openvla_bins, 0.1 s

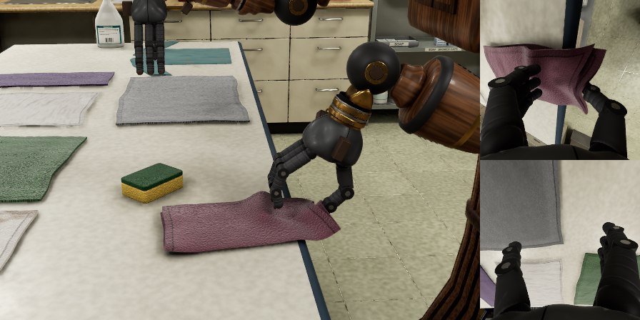R -200 -227 1330, 1 93 37, 8 37 -93, 126, tips 0 -75 145, 23 74 147, 0 74 147, -23 74 147. L 96 65 921, -41 85 33, 91 37 20, 63, tips 0 41 145, 23 -38 147, 0 -40 147, -23 -38 147. Camera 433, -1 -93 -37

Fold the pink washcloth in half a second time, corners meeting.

128 128 128 128 128 128 255 128 128 128 128 128 128 128 128 128 128 128 128 128 128 127 127 127 130 124 128 128 128 128 128 128 128 128 128 128 128 128
